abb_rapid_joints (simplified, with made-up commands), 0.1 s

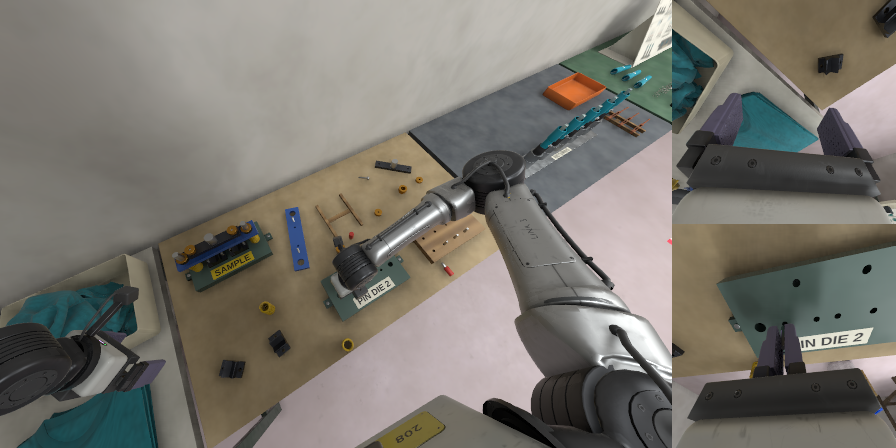R joints 75 36 -111 129 61 -75 92, 327 -117 67, 0 0 -100, 11 -99 0, 7. L joints 112 75 -123 135 86 -78 9, 349 334 213, 0 0 -100, -76 -65 0, 94. Torso joints 370. Base. Head -24 62. Camera 218 -26 700, 42 -19 -89, -41 -91 0
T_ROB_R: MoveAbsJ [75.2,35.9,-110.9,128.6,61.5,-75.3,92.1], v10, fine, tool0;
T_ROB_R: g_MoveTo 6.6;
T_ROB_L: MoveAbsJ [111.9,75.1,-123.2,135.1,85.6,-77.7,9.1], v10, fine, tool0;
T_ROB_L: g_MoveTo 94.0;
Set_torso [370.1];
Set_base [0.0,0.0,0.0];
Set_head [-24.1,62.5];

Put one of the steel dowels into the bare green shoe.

T_ROB_R: MoveAbsJ [74.7,35.7,-111.0,128.1,60.8,-74.9,92.0], v50, fine, tool0;
T_ROB_R: g_MoveTo 0.0;
T_ROB_L: MoveAbsJ [111.9,75.1,-123.2,135.1,85.6,-77.7,9.0], v20, fine, tool0;
